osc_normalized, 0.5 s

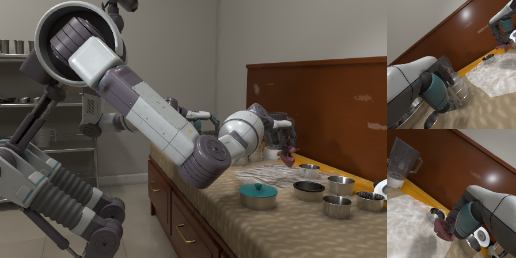R 876 108 714, 44 16 -89, 82 33 46, 0, tips 19 39 152, 29 57 153, 6 58 153. L 597 359 724, 48 12 -87, -85 -19 -50, 42, tips 22 -27 153, 30 -89 155, 6 -90 154. Base. Camera 278 -1213 1012, 14 98 -16, 99 -14 1

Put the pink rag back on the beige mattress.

[0.208, 0.638, -0.044, -0.013, 0.024, 0.206, 1.00, 0.000, 0.000, 0.000, 0.000, 0.000, 0.000, 0.000, 0.000, 0.000, 0.000, 0.004, 0.001, 0.000, 0.000, 0.000, 0.29, 0.000, 0.000, 0.000, 0.000, 0.000, 0.000, 0.000, 0.000, 0.000, 0.000, 0.000, 0.000]
